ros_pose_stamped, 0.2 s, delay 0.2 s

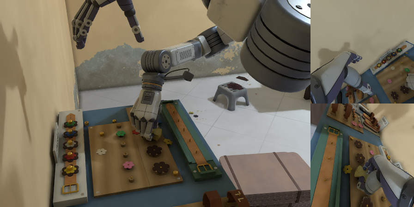R 517 -108 11, 0 0 -100, 43 90 0, 5, tips 17 31 107, 18 59 109, 7 44 72, -9 40 64, -21 39 58. L 611 28 355, 0 0 -100, -100 0 0, 96, tips 15 12 123, 21 -106 124, 4 -106 125, -13 -107 122, -28 -104 102. Base. Camera 608 659 546, -12 -87 -48, -99 14 -1
right_pose: {position: {x: 0.5166, y: -0.1076, z: 0.0106}, orientation: {x: 0.220, y: 0.975, z: -0.001, w: 0.001}}
right_gripper: {position: 0.0054}
right_thumb: {thumb_x: 0.0167, thumb_y: 0.0308, thumb_z: 0.1066}
right_index: {index_x: 0.0181, index_y: 0.0587, index_z: 0.1089}
right_middle: {middle_x: 0.0066, middle_y: 0.0436, middle_z: 0.0724}
right_ring: {ring_x: -0.0095, ring_y: 0.0402, ring_z: 0.0641}
right_little: {little_x: -0.0213, little_y: 0.0394, little_z: 0.0578}
left_pose: {position: {x: 0.6114, y: 0.0279, z: 0.3549}, orientation: {x: 0.707, y: -0.707, z: 0.000, w: 0.000}}
left_gripper: {position: 0.0960}
left_thumb: {thumb_x: 0.0151, thumb_y: 0.0120, thumb_z: 0.1231}
left_index: {index_x: 0.0211, index_y: -0.1057, index_z: 0.1242}
left_middle: {middle_x: 0.0040, middle_y: -0.1062, middle_z: 0.1253}
left_ring: {ring_x: -0.0125, ring_y: -0.1069, ring_z: 0.1216}
left_little: {little_x: -0.0281, little_y: -0.1044, little_z: 0.1022}
base: {forward: 0.0000, left: 0.0000, turn_left: 0.000}

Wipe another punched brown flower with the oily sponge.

right_pose: {position: {x: 0.5301, y: -0.1280, z: 0.0076}, orientation: {x: 0.220, y: 0.976, z: -0.002, w: -0.001}}
right_gripper: {position: 0.0018}
right_thumb: {thumb_x: 0.0177, thumb_y: 0.0322, thumb_z: 0.1060}
right_index: {index_x: 0.0194, index_y: 0.0535, index_z: 0.1070}
right_middle: {middle_x: 0.0065, middle_y: 0.0437, middle_z: 0.0719}
right_ring: {ring_x: -0.0095, ring_y: 0.0406, ring_z: 0.0635}
right_little: {little_x: -0.0211, little_y: 0.0394, little_z: 0.0580}
left_pose: {position: {x: 0.6114, y: 0.0275, z: 0.3549}, orientation: {x: 0.707, y: -0.707, z: 0.000, w: 0.000}}
